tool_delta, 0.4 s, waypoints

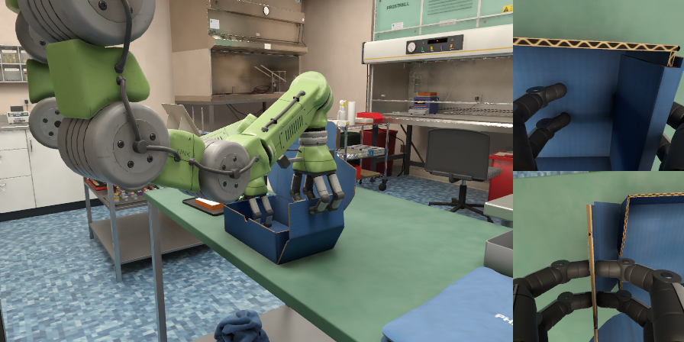R 123 272 808, 4 100 -6, -52 8 85, 0, tips 19 -11 128, 18 3 128, -18 3 128, -18 -12 128. L -21 368 1008, -2 100 4, -54 -5 84, 67, tips 19 41 143, 18 -42 142, -18 -40 142, -18 41 142. Base. Camera 383, 0 21 98, 100 1 0

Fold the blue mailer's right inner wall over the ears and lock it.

R499474512487500500500t500499500i500501500m500501500r500499500 L503501509497501500502t500500500i500498502m500499501r500500500 B500500500
